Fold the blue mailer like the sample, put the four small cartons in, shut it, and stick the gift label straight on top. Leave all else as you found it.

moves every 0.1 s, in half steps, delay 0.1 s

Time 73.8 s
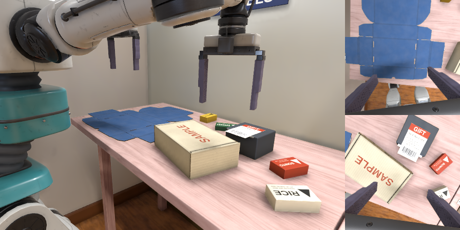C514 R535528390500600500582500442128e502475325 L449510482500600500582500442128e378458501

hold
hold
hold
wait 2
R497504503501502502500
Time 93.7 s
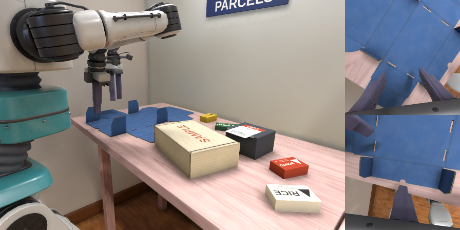C514 R420554468489599512568516428000e494471424 L431550518503599490486490402085e353484515

R446504521497500499500 L547496554511558500500
R446506521 L549496554510558498500
R447508523 L549498552510556498500
R448508527500498500500 L545502549510552498500
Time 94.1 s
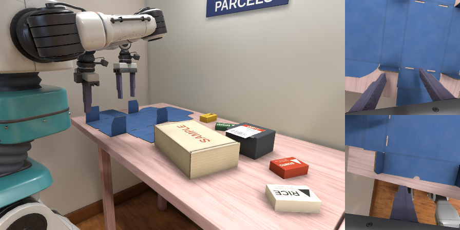C514 R408555473490599510568514428000e483473433 L442550530500600495445496417085e369484511

R446516543 L531514535508536499500
R447524556500500500500e434518535 L516526519506518498500
R466518539 L506520509
L501506504
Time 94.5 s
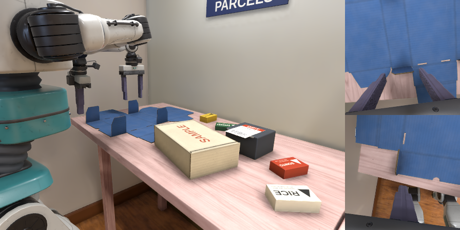C514 R398559481490599509569513428000e470476441 L447552536500600499428499431085e379485506

hold
R502500499
hold
hold
